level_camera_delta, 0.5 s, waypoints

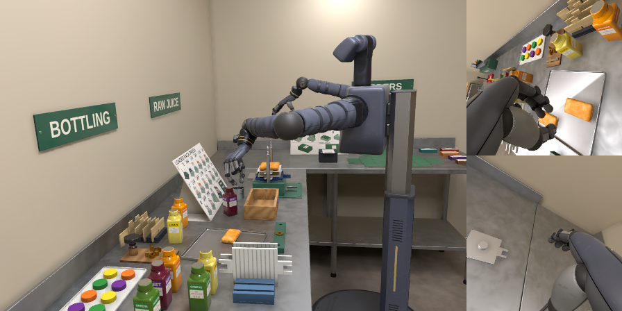R 296 248 2174, 0 100 0, -90 0 44, 96, tips 15 -24 116, 21 118 117, 4 118 118, -13 119 114, -27 114 95. L -1 388 1343, 17 95 -26, 85 -1 53, 16, tips 15 -31 124, 24 -63 125, 6 -62 125, -10 -40 66, -22 -39 60. Base. Camera 1414, -1 21 98, 100 5 0

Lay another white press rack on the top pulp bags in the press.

R500500500t500500500m500500499r500500500l499502498 L467517310488452489499t500500500i501500500m500500500r500500500l500500500 B500500500
